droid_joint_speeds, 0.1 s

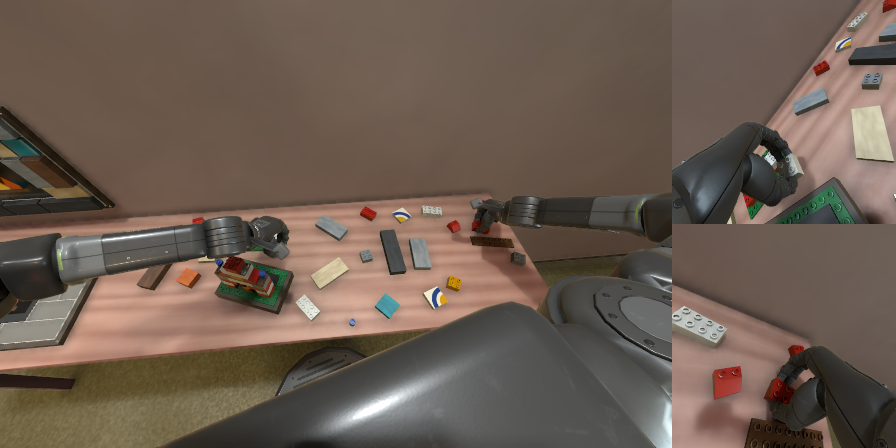R joints 70 87 -118 87 -153 24 -86, 332 -629 21, 0 0 -100, 78 -63 0, 26, tips 16 26 124, 23 67 125, 6 67 125, -10 43 56, -22 42 51. L joints 80 28 -110 107 38 -47 64, 426 8 94, -1 1 -100, -79 62 1, 26, tips 15 -26 124, 24 -67 125, 6 -67 125, -10 -42 56, -22 -42 51. Torso joints 381. Base. Head -20 54. Camera 60 -28 663, 55 -20 -81, -34 -94 0

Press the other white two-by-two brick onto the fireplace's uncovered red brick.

[-0.03, -0.03, -0.01, -0.03, -0.04, -0.02, 0.07, 0.88, 0.000, 0.000, 0.000, 0.000, 0.000, 0.000, 0.000, 0.000, 0.000, 0.000, 0.000, 0.000, 0.000, 0.000, 0.000, 0.04, 0.12, 0.04, -0.41, 0.19, 0.03, -0.05, 0.88, 0.000, 0.000, 0.000, 0.000, 0.000, 0.000, 0.000, 0.000, 0.000, 0.000, 0.000, 0.000, 0.000, 0.000, 0.000, 0.011, 0.000, 0.000, 0.00, 0.00, 0.00]
